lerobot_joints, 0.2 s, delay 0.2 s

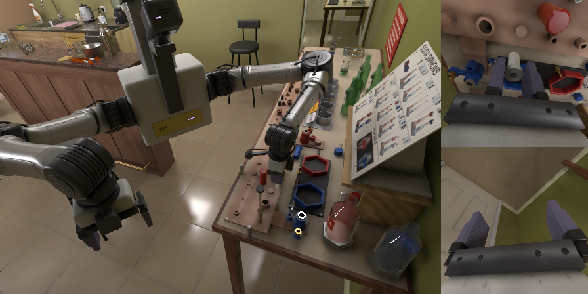R joints 120 39 -105 83 -68 97 -138, 567 -253 335, 0 0 -100, 0 100 0, 94. L joints 108 49 -117 118 94 -73 106, 455 227 109, 1 1 -100, -64 77 0, 29. Torso joints 305. Base. Camera 910 -150 751, -71 28 -65, 44 89 -10
{"right_j1.pos": 120.3, "right_j2.pos": 39.4, "right_j3.pos": -105.0, "right_j4.pos": 83.4, "right_j5.pos": -67.6, "right_j6.pos": 97.4, "right_j7.pos": -137.6, "right_grip.pos": 100, "left_j1.pos": 108.1, "left_j2.pos": 48.8, "left_j3.pos": -117.0, "left_j4.pos": 118.2, "left_j5.pos": 94.0, "left_j6.pos": -73.2, "left_j7.pos": 105.8, "left_grip.pos": 31, "t1.pos": 304.7, "forward.pos": 0.0, "left.pos": 0.0, "turn_left.pos": 0.0}

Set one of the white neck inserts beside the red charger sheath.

{"right_j1.pos": 120.3, "right_j2.pos": 39.4, "right_j3.pos": -105.0, "right_j4.pos": 83.4, "right_j5.pos": -67.6, "right_j6.pos": 97.4, "right_j7.pos": -137.5, "right_grip.pos": 100, "left_j1.pos": 104.6, "left_j2.pos": 42.0, "left_j3.pos": -116.8, "left_j4.pos": 124.3, "left_j5.pos": 89.7, "left_j6.pos": -70.2, "left_j7.pos": 119.4, "left_grip.pos": 29, "t1.pos": 304.8, "forward.pos": -0.1, "left.pos": -0.1, "turn_left.pos": 0.0}
